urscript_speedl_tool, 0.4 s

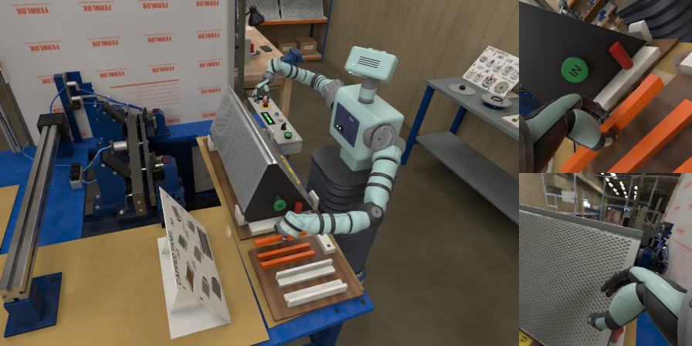R 60 828 1654, 18 82 -54, -95 0 -31, 40, tips 12 13 104, 17 65 105, 4 66 105. L 137 1021 894, 0 100 -1, 33 -1 -95, 11, tips 13 -28 104, 18 -52 105, 3 -52 105. Base. Camera 1984, 3 62 78, 100 -5 0

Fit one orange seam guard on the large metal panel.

speedl(in_tool([0.000, 0.000, 0.000, 0.00, 0.00, 0.00]), a=5) # right
rq_move(129) # right
set_thumb([0.000, 0.000, 0.000]) # right
set_index([0.000, 0.000, 0.000]) # right
set_middle([0.000, 0.000, 0.000]) # right
speedl(in_tool([0.004, 0.005, -0.211, 0.01, 0.00, -0.39]), a=5) # left
rq_move(255) # left
set_thumb([0.000, 0.000, 0.000]) # left
set_index([0.000, 0.000, 0.000]) # left
set_middle([0.000, 0.000, 0.000]) # left
set_base([0.000, 0.000, 0.000])
